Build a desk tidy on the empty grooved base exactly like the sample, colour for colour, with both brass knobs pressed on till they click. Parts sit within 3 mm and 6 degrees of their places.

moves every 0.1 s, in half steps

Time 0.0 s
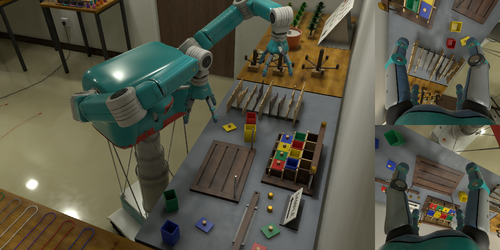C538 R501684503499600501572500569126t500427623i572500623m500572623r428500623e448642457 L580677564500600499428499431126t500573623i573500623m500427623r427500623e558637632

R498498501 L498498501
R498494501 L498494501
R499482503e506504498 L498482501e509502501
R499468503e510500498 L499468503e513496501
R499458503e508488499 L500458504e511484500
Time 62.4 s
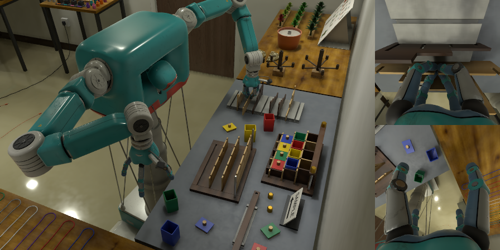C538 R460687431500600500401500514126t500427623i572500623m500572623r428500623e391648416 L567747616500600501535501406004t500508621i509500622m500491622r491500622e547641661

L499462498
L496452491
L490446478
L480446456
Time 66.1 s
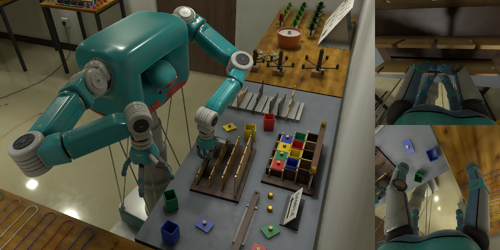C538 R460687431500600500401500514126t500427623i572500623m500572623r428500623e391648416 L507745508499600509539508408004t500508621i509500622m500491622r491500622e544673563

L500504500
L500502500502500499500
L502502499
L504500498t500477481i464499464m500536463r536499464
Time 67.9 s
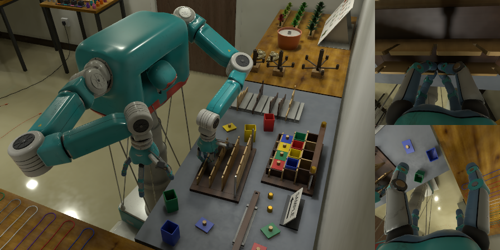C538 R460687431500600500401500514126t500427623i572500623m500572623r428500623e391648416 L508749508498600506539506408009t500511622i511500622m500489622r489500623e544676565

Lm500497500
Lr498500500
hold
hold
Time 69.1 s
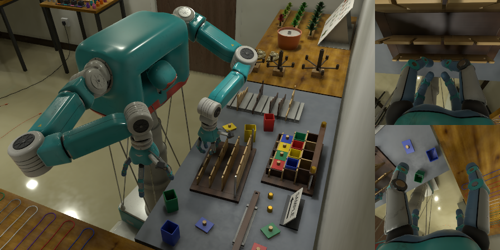C538 R460687431500600500401500514126t500427623i572500623m500572623r428500623e391648416 L510735511498600505540506409026t500520623i520500623m500480623r480500623e548670567

L537424556497490499500
L540426563500488500500
L539432561500488500500
L528450547500492500500
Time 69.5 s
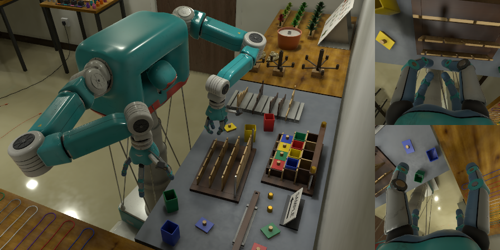C538 R460687431500600500401500514126t500427623i572500623m500572623r428500623e391648416 L518721524498600503548504412026t500520623i520500623m500480623r480500623e559661581

L518468529502494499500
L509484514
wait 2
L498498501t500501501i501500500m500499500
Lt500508503i511500503m500492502r489500503
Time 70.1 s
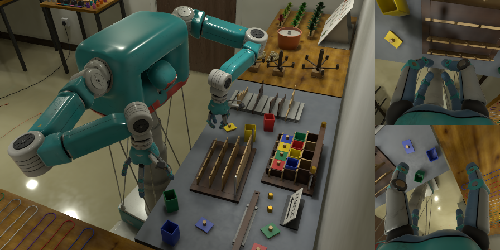C538 R460687431500600500401500514126t500427623i572500623m500572623r428500623e391648416 L520718527498600504550505413027t500520623i520500623m500480623r480500623e561658585

Lt500525506i535500505m500475505r463500504
Lt500541503i554500498m500458503r443500496
Lt500541498i560500487m500455498r442500488
Lt500531494i542500485r455500482
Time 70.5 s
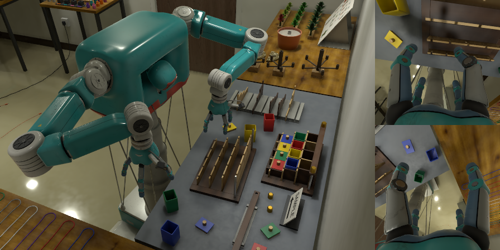C538 R460687431500600500401500514126t500427623i572500623m500572623r428500623e391648416 L520718527498600504550505413099t500557628i567500625m500444628r431500625e561658585

Lm500483495
Lt500507498i511500493r488500491
Li509500493r494500495
Lr497500497
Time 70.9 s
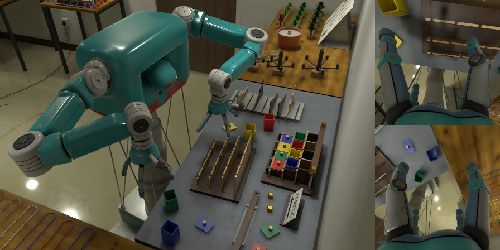C538 R460687431500600500401500514126t500427623i572500623m500572623r428500623e391648416 L520718527498600504550505413126t500573623i593500612m500428623r406500610e561658585

L503498507t500489500m500508500r498500498
L509498516498498501500t500487500m500512500
L520502533498494501500i503500497m500511500
L531504554500490500500t500492499m500510499e518492562
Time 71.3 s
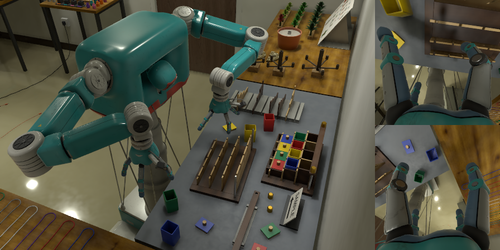C538 R460687431500600500401500514126t500427623i572500623m500572623r428500623e391648416 L522718530497600503551504414110t500561624i593500612m500438624r404500609e562658589

L543506570499486498500t500494500m500511500e520484581
L550506580499484498500t500494500m500511500e516490601
L552506584499484498500t500494500m500512500e509488606
L555506585499484498500t500493500m500512500
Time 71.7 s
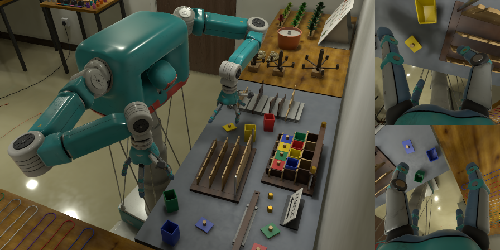C538 R460687431500600500401500514126t500427623i572500623m500572623r428500623e391648416 L533720547498600502561503421090t500554623i593500612m500450623r404500609e565655609

L555508585500484500500t500493500m500512500
R498496501 L553508586500484500500t500493500m500512500
L554508588499484498500t500493500m500512500
L555506585499484498500t500492500m500512500
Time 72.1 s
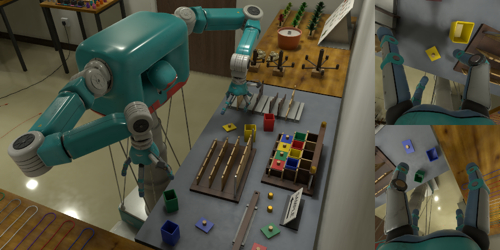C538 R460687431500600500401500514126t500427623i572500623m500572623r428500623e391648416 L545722565498600501570502429068t500546623i593500612m500464623r404500609e562651633

L554506583499484498500t500490500m500513500
L552508584499484498500t500488500m500513500
L552508584499484498500t500488500m500513500
L555506587499484498500t500487500m500506500e462462561
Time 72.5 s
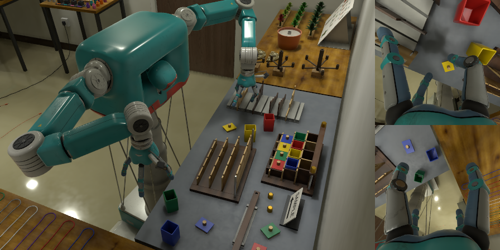C538 R460687431500600500401500514126t500427623i572500623m500572623r428500623e391648416 L557725584499600500578501438041t500533623i593500612m500478624r404500609e554644651

L555506585499484498500t500487500m500506500e463462550
L553508586499484498500t500487500e464466545
L552508584499486498500t500493497i503500498m500514494r501500501e467472537
L555506585499484498500t500497499i504500497m500501499r499500500
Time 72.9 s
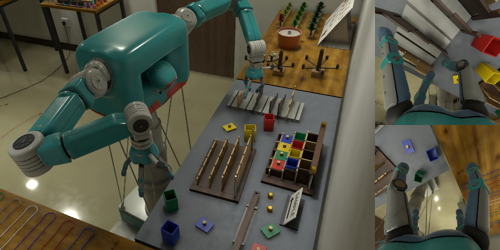C538 R460687431500600500401500514126t500427623i572500623m500572623r428500623e391648416 L569726602500600499585499447020t500518623i593500611m500485623r404500609e546636661

L550506580500484500500t500498500
L545506574500486500500
L538504559499490498500
L526502541501492497500
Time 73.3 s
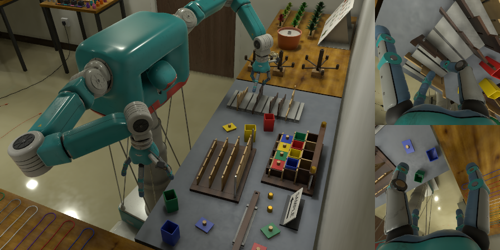C538 R460687431500600500401500514126t500427623i572500623m500572623r428500623e391648416 L578728617501600499590499456019t500516623i595500610m500485622r404500609e542633665

L513500523
hold
hold
hold
hold
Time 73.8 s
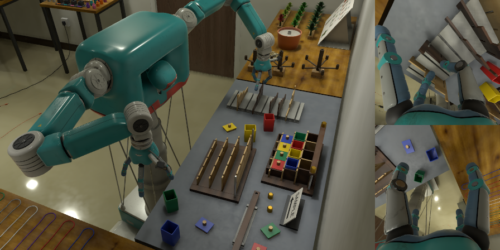C538 R460687431500600500401500514126t500427623i572500623m500572623r428500623e391648416 L581729621502600499591498458019t500516623i595500610m500484623r405500610e541632666

L500506500
L502516499499500503500
L502528499
L499534498501498502500
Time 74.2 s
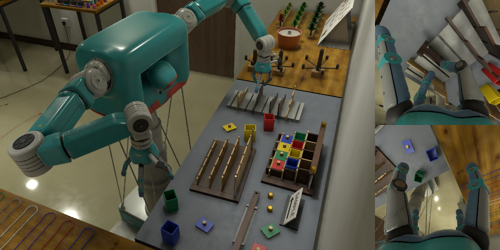C538 R460687431500600500401500514126t500427623i572500623m500572623r428500623e391648416 L581731621500600499591499458019t500516623i595500610m500484623r405500610e543635665

L500534500
L500528500
L498520501
L498512501
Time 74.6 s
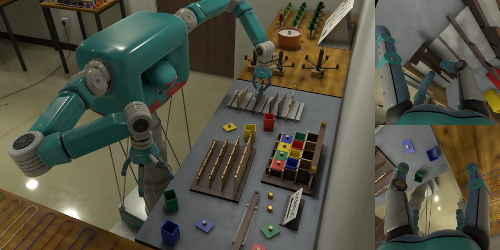C538 R460687431500600500401500514126t500427623i572500623m500572623r428500623e391648416 L581738620500600500591500459019t500516623i595500610m500484623r405500610e545639663

hold
hold
Lt500496500m500503500r499500499
Lt500495500m500504500
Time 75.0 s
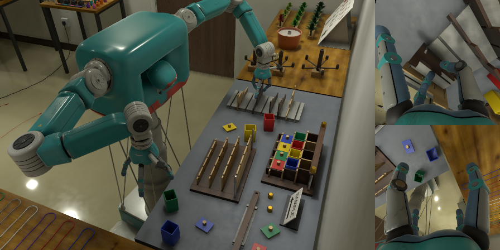C538 R460687431500600500401500514126t500427623i572500623m500572623r428500623e391648416 L581740620500600500591500459016t500514623i595500610m500485623r405500610e545640663

Lt500495500
Lt500495500m500504500
Lt500495500m500504500
Lt500495500m500504500
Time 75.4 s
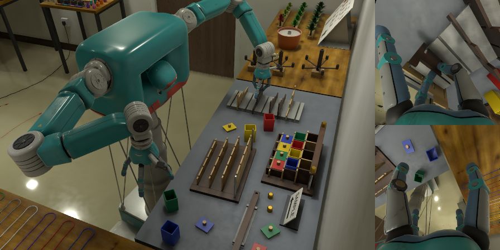C538 R460687431500600500401500514126t500427623i572500623m500572623r428500623e391648416 L581740620500600500591500459006t500508623i595500610m500489623r405500610e545640663

Lt500495500m500505500
Lt500495500m500505500
Lt500494496i501500499m500509495
Lt500483487i499500501m500525481r501500501
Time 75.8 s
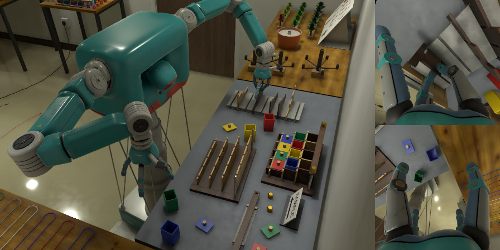C538 R460687431500600500401500514126t500427623i572500623m500572623r428500623e391648416 L581739620500600500591500459002t500505624i595500610m500491624r405500610e545640663

Lt500474477i496500503m500536464r503500503
Lt500472474i494500505m500537460r506500505
Lt500472475i494500505m500537462r507500505
Li495500504r506500504
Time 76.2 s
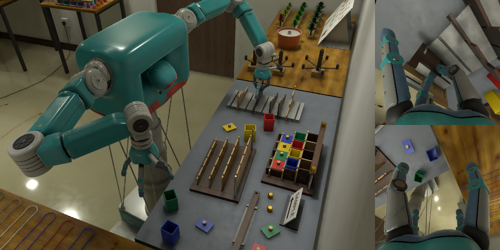C538 R460687431500600500401500514126t500427623i572500623m500572623r428500623e391648416 L581740620500600500591500459000t500504622i590500614m500493622r412500615e545640663

Lt500473476i495500503r505500503
Li496500503r506500504
hold
Li496500502r506500503
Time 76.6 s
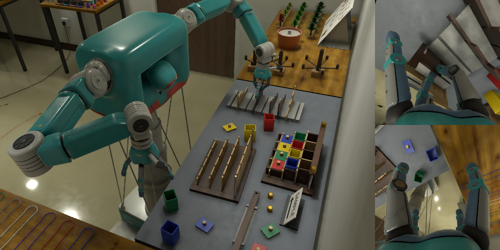C538 R460687431500600500401500514126t500427623i572500623m500572623r428500623e391648416 L581740620500600500591500459000t500504622i585500617m500493622r417500619e545640663

L500492500i499500501r503500502
L500486500
L500474500i498500501r503500501
L498464501i499500500r501500500
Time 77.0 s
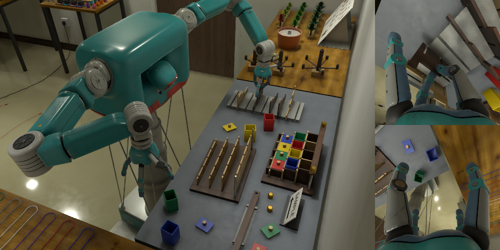C538 R460687431500600500401500514126t500427623i572500623m500572623r428500623e391648416 L581736620500600500591500459000t500504622i583500619m500493622r421500621e544638664

L500450500
L500442500i498500501r502500501
L501432502i496500502m500537462
L499426503
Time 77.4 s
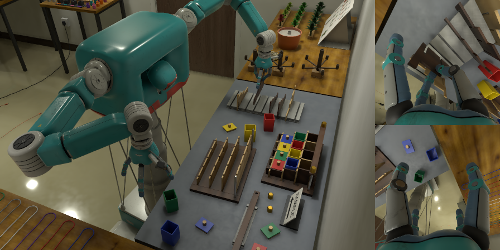C538 R460687431500600500401500514126t500427623i572500623m500572623r428500623e391648416 L581723621500600500591500459000t500504622i580500620m500493622r423500621e541631666

L498426501
L500434500i497500501r501500500
L500450500
L500468500
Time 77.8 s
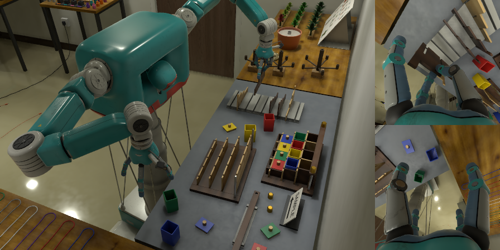C538 R460687431500600500401500514126t500427623i572500623m500572623r428500623e391648416 L581711621500600500591500459000t500504622i577500621m500493622r424500622e537625668

L500484500i498500501
hold
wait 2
L498498501
B500500499
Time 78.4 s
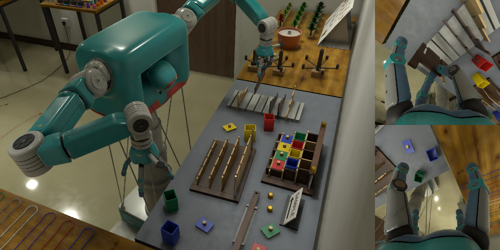C538 R460687431500600500401500514126t500427623i572500623m500572623r428500623e391648416 L581710620500600500591500459000t500504622i575500622m500493622r424500622e536625668

B500500490
B500500474
R496498502 L499498498 B500500456
R496498500 B500499443
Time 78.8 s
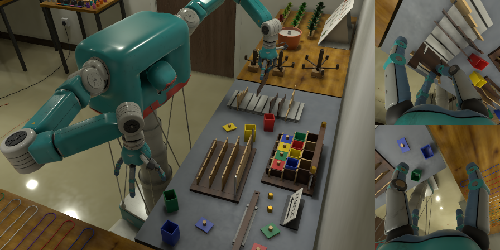C538 R452687431500600500402500520126t500427623i572500623m500572623r428500623e382648420 L585710612500600499588500453000t500504622i575500622m500493622r424500622e544625662

L501496497 B500498436
B500497436
L500498500 B500495441
B500493453
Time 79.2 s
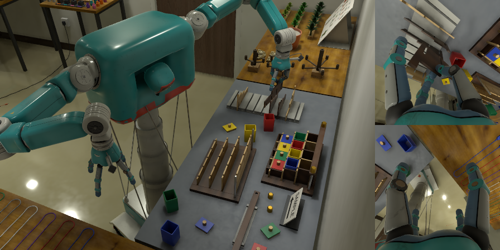C538 R431687432500600500407500537126t500427623i572500623m500572623r428500623e360648434 L594710586500600500579500438000t500504622i575500622m500493622r424500622e562625643

B500492468
hold
R501498501 L498498507
R500496503
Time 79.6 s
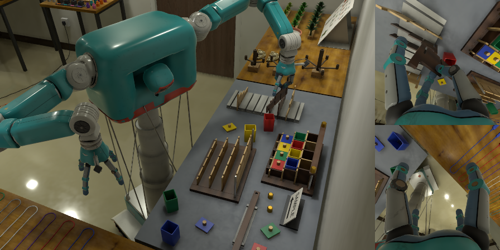C538 R425687433500600500409500542126t500427623i572500623m500572623r428500623e354648439 L596710579500600500575500434000t500504622i575500622m500493622r424500622e567625638

hold
hold
hold
L499496501
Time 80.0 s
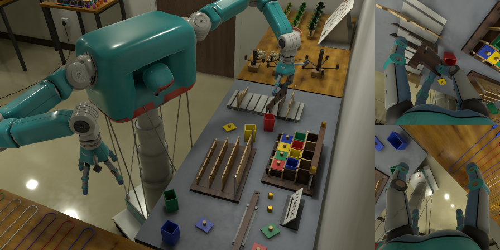C538 R424687434500600500409500542126t500427623i572500623m500572623r428500623e353648440 L595710579500600500575500434000t500504622i575500622m500493622r424500622e567625638

hold
hold
L499498499 B500500500
L492496488500504500500
